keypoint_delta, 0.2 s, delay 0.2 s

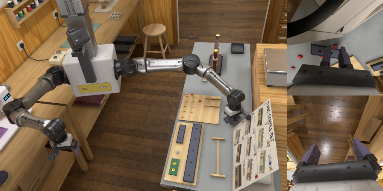R -504 1007 767, 0 100 0, -100 0 -1, 94. L 386 1202 1060, 0 100 0, -91 0 -42, 23. Base. Camera 1243, -8 66 74, 99 12 0

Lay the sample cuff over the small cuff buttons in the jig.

R500500500 L500502499
